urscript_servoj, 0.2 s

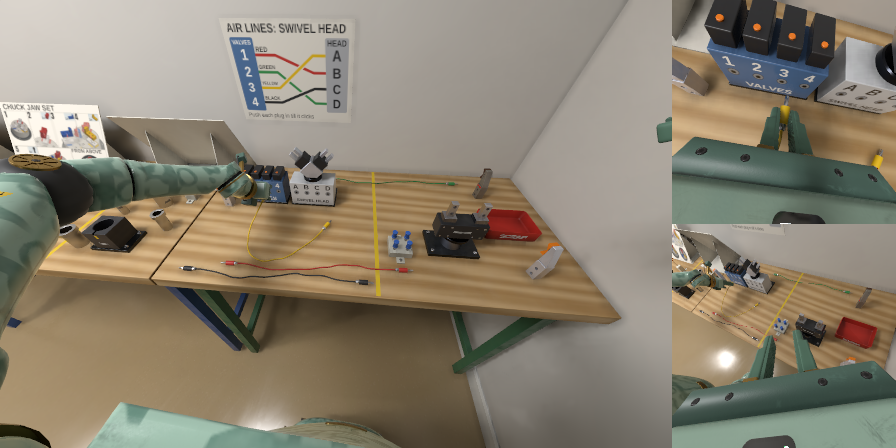R joints 88 82 -43 114 -97 92 -29, 429 -329 1335, 58 50 -65, 65 -76 0, 26. L joints 93 40 -120 70 -128 35 49, 680 336 966, 65 2 -76, 3 -100 0, 13. Torso joints 395. Base. Camera 127 11 1434, 70 10 -71, 14 -99 0
servoj([1.5404, 1.4364, -0.7573, 1.9932, -1.6895, 1.6025, -0.5134]) # right
rq_move(196) # right
servoj([1.6307, 0.7001, -2.0873, 1.2188, -2.2268, 0.6095, 0.8493]) # left
rq_move(226) # left
set_torso([0.395])
set_base([0.000, 0.000, 0.0000])

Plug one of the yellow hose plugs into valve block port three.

servoj([1.6301, 0.6980, -2.0855, 1.2142, -2.2251, 0.6077, 0.8476]) # left
rq_move(255) # left
set_base([0.000, 0.000, 0.0001])
